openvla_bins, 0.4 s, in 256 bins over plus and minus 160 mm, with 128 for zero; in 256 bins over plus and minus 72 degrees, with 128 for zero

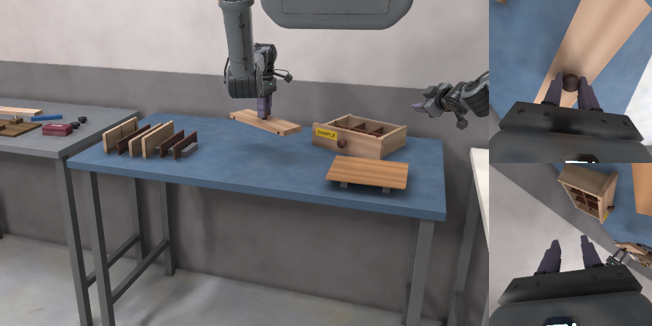R 547 -189 1538, -17 -8 98, -65 76 -5, 40. L 71 -180 1791, 1 93 37, -52 32 -79, 31. Base. Camera 654, -1 -93 -37

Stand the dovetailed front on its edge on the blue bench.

100 135 141 132 127 121 108 137 130 119 128 100 117 0 128 128 128
